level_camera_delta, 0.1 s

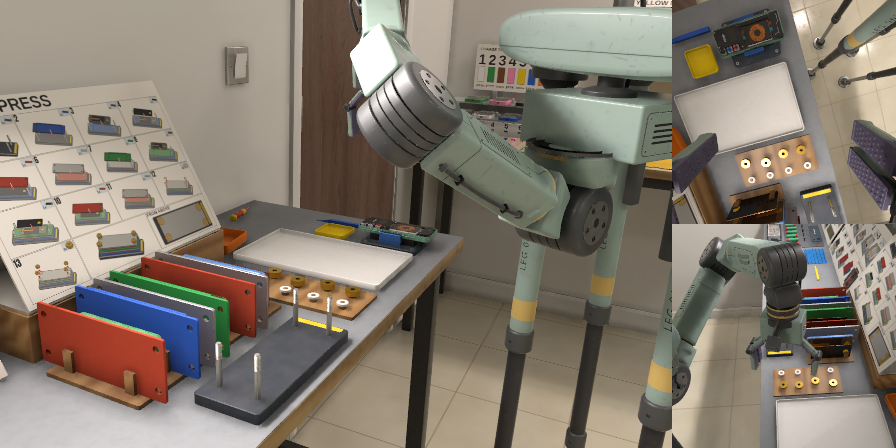R 87 203 1102, 8 99 12, 73 2 -69, 120. Base. Camera 1306, 1 31 95, 100 -3 0

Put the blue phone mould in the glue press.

R479521484509485495500 B500500500
